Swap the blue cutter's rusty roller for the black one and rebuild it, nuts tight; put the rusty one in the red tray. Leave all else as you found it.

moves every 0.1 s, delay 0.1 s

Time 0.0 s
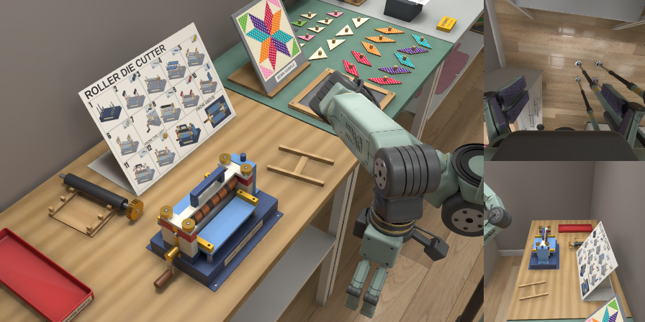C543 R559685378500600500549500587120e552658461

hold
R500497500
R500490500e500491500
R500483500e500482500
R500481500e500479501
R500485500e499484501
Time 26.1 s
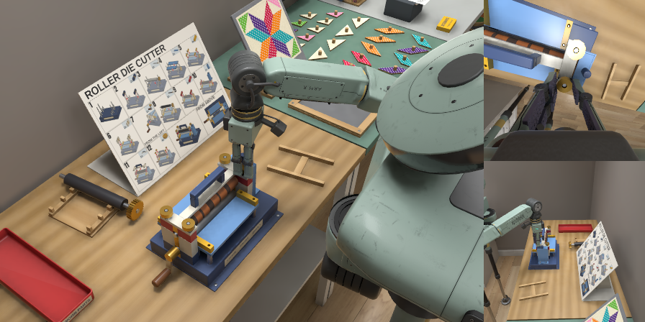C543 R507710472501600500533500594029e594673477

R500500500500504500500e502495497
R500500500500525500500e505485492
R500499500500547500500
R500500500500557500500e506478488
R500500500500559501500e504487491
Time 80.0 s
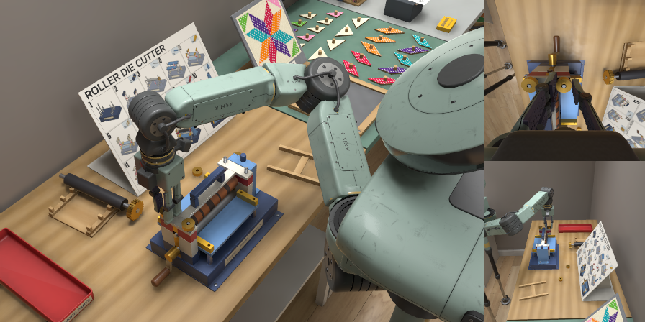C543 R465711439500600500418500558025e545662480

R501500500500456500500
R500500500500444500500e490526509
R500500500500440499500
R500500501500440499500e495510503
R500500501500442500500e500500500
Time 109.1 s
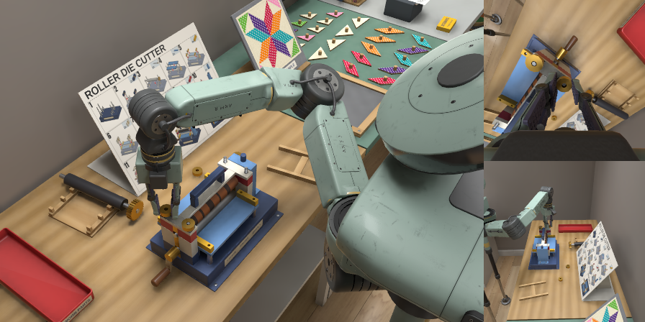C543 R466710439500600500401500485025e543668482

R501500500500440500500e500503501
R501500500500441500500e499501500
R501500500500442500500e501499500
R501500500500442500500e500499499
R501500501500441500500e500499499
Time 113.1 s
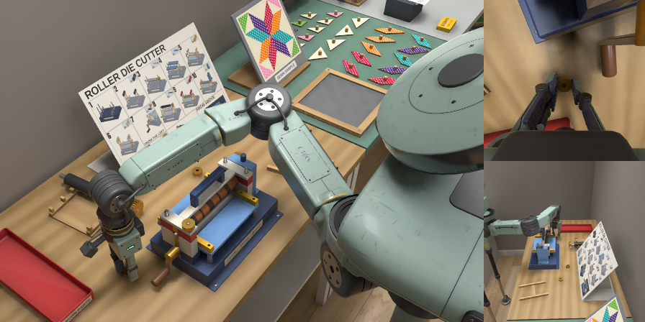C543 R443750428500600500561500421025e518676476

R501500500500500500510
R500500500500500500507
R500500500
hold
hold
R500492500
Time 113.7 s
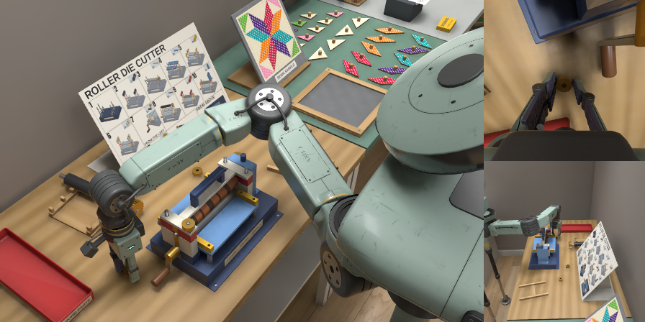C543 R443750428500600500561500421033e518676476

R500482500500502500500
R501469500500519500500
R503459500500540500500e507485498
R507454500500551500500e507494501
R510455500500553500500e510491501
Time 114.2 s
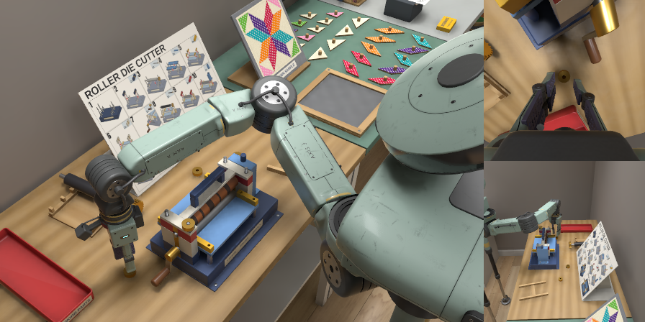C543 R443737428500600500535501406033e521670475

R514455501500554500500e512489501
R519456501500554499500e515488501
R524459501499554499500e519486501
R527463501500553500500e523484501
R533466501500554500500e528484501
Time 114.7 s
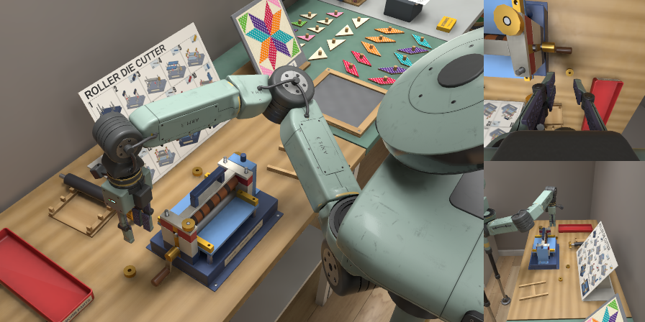C543 R451715429500600500447500415033e528664476

R537471501500553499500e529490503
R540481501499553499500e534492503
R542493501499552499500e536499506
R533511501500546499500e531502505
R518526501500537499500e523498501
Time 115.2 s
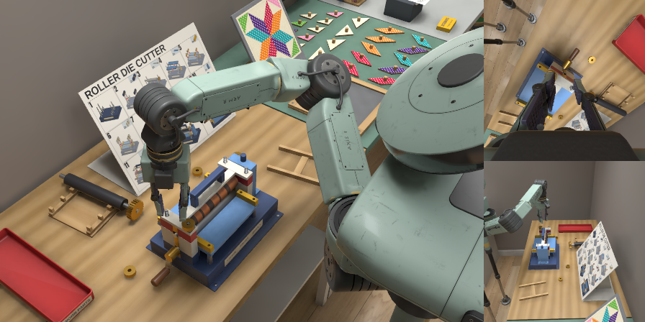C543 R473700430499600500400499510033e547659478

R509528501499524499500e514499500
R503519500499509500500e504504502
R501511500
hold
hold
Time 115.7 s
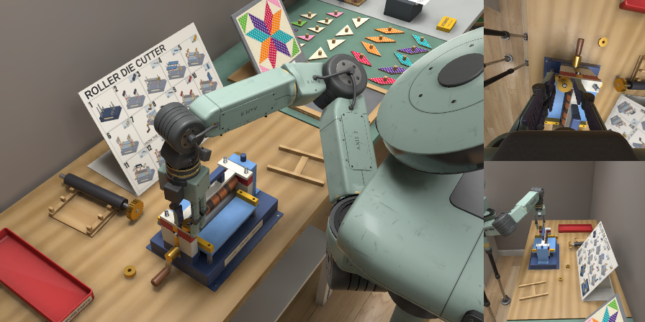C543 R478711430500600500411500545033e553660480

hold
R500500500500500499479
hold
hold
hold
hold
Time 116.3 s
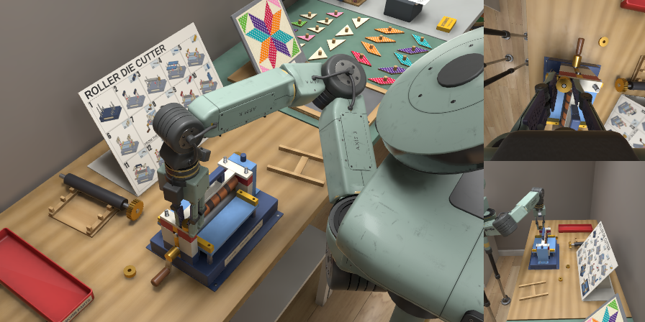C543 R478711430501600500411501545026e553660480

hold
hold
hold
R500500499500490500500
R500500499500467500500
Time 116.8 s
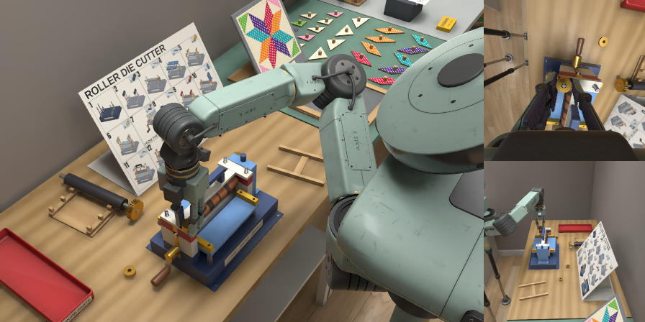C543 R478711430500600500411500545025e553660480

R501500500500449500500
R501500500500442500500e485533512
R501500500500442500500e491520507
R501500500500440500500e497507502
R500500500500441500500e499503501
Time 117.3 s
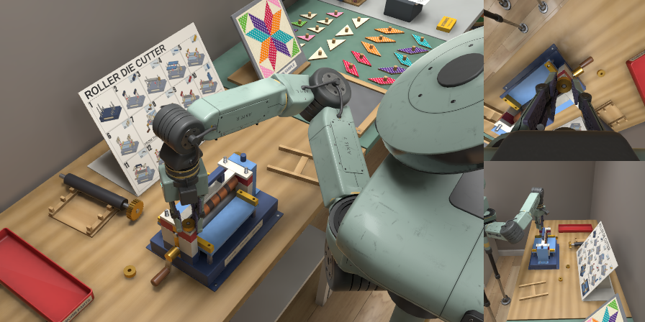C543 R478711430500600500408500460025e547671484

R500500501500442500500e501500500
R500500501500440500500e501498499
R500500501500440500500e500501500
R500500501500442500500e500501500
R500500501500441500500e501498499
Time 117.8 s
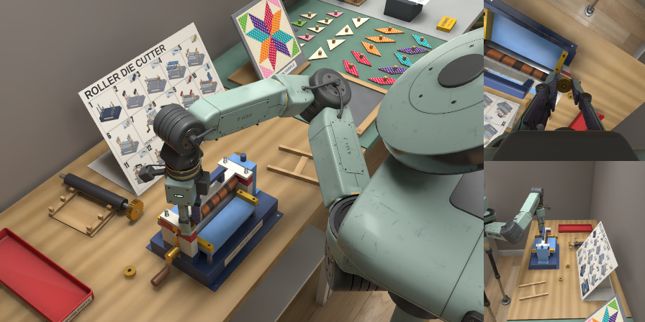C543 R478711430500600500496500400025e547672484

R500500501500442500500e500500500
R500500501500440500500e499503501
R499500501500440500500e501499500
R499499500500442500500e500498499
R499499500500440500500e498503501
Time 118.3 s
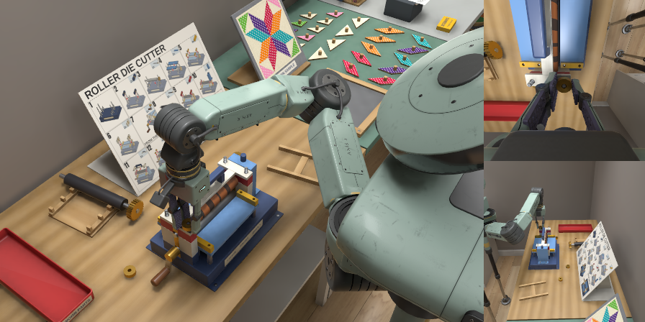C543 R478711430500600500583500444025e547672484

R499499500500440500500e499500500
R499499500500441500500e501496499
R499499500500441500500e498501500
R500499500500441500500e498501500
R500499500500442500500e501497499
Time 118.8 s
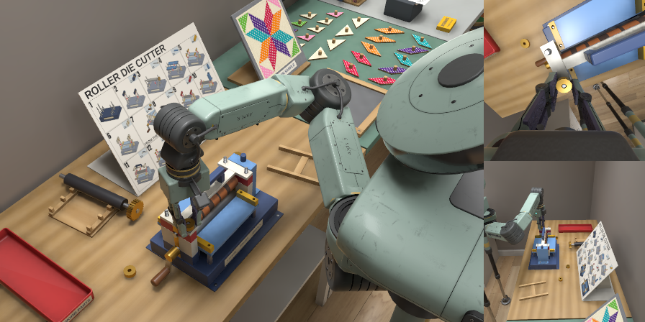C543 R478711430500600500586500551025e547672484

R500499500500441500500e501499500
R500499499500441500500e498501500
R500499499500450500500
R500500499500474500500
hold
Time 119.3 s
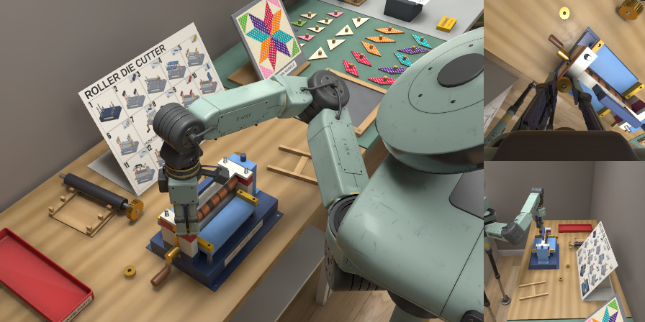C543 R478711430500600500487500599025e546674484

R500500500500499500500
hold
hold
R500500500500500500510
R500500499500500500508
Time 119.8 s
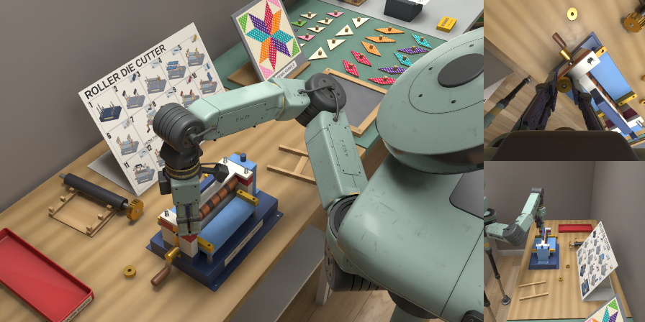C543 R478711430500600500480500598025e545675485

hold
hold
R500499501500510500500
R500500501500533500500e511481495
R500500500500551500500
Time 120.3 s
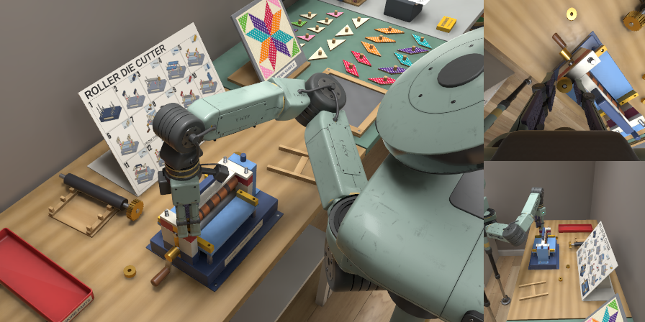C543 R478711430500600500482500598033e546674484

R501500500500557500500
R500500500500558500500e511478492
R500500500500558500500e504492497
R500500500500559501500e502498499
R500500500500558501500e501500500
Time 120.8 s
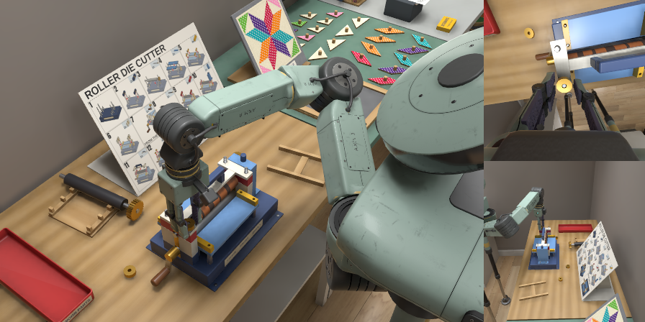C543 R478711430500600500579500561033e552662481

R500499500500560500500e500499500
R500500500500559500500e499501500
R500500500500559500500e500499499
R500500500500559500500e500500500
R500500500500558500500e498503502
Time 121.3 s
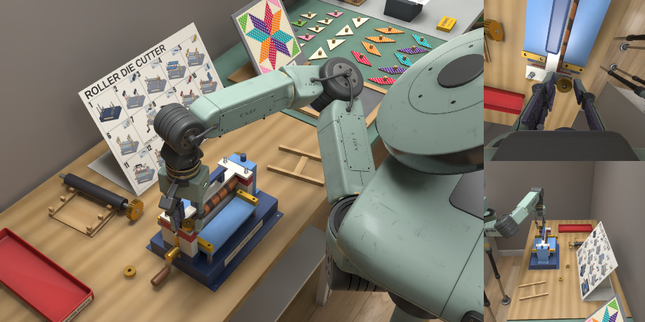C543 R478711430500600500590500456033e552662480

R500500500500558500500e499502501
R500500500500559500500e502496498
R500500500500559500500e501498499
R500500500500559500500e499503502
R500500500500558500500e499502501
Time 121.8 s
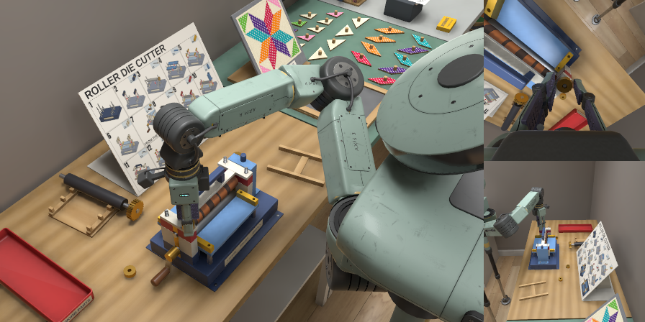C543 R478710430500600500498500400033e552662480

R500500500500559500500e501498499
R500500500500559500500e501498499
R500500500500560500500e499502501
R500500500500558500500e499502501
R500500500501559500500e501496498
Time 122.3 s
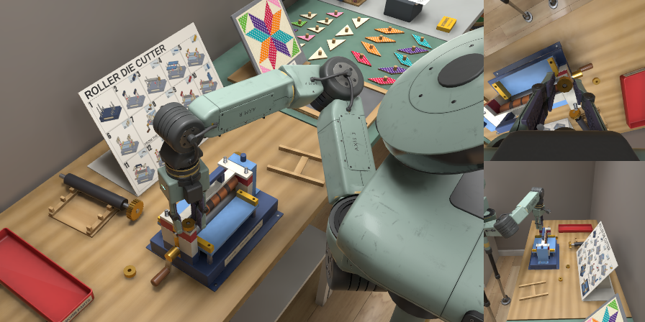C543 R478711430500600500409500458033e552662481

R500500500501558500500e501497499
R500500500500549500500e503495498
R500500500500527500500
hold
hold
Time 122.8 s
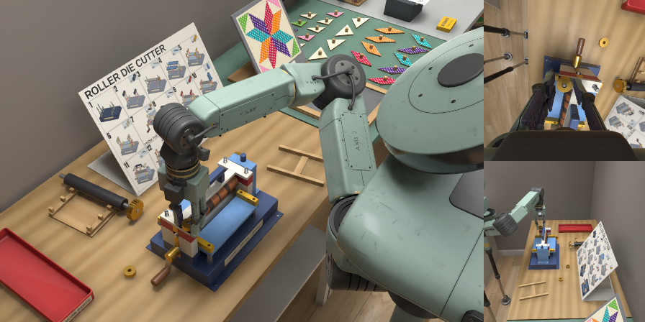C543 R478711430500600500411500545033e553660479

hold
R500500500499500500488
hold
hold
hold
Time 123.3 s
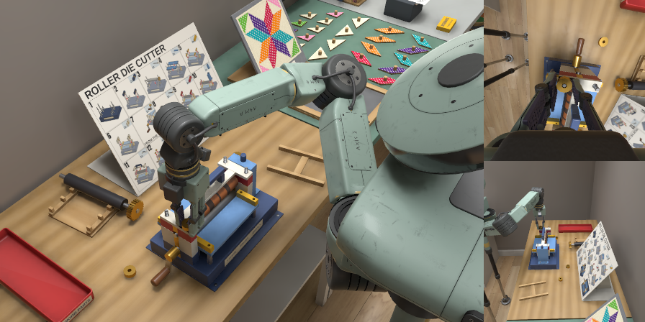C543 R478711430500600500411500546026e553660480

hold
hold
R500500500500490500500
R500500500500467500500
R500500500500449500500e486528511
